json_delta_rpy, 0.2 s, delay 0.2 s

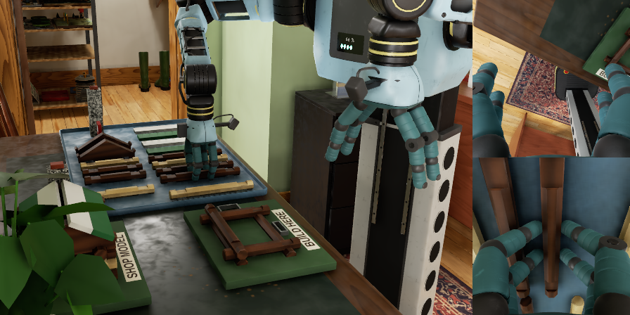R 313 -299 21, 0 0 -100, 45 89 0, 17, tips 19 -16 131, 19 17 131, -19 17 131, -19 -17 131. L 507 263 255, 0 0 -100, 0 -100 0, 112, tips 19 66 131, 19 -66 131, -19 -66 131, -19 66 131. Base. Camera 1165 617 527, -68 -64 -35, -69 72 1

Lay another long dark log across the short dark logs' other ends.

{"right": {"position": {"x": 1.7, "y": 5.5, "z": 18.8}, "rotation": {"roll": 0.0, "pitch": 0.1, "yaw": 2.0}, "grip": 0.00, "index": {"index_x": 0.0, "index_y": -1.2, "index_z": -0.6}, "middle": {"middle_x": 0.0, "middle_y": -1.3, "middle_z": -0.4}}}
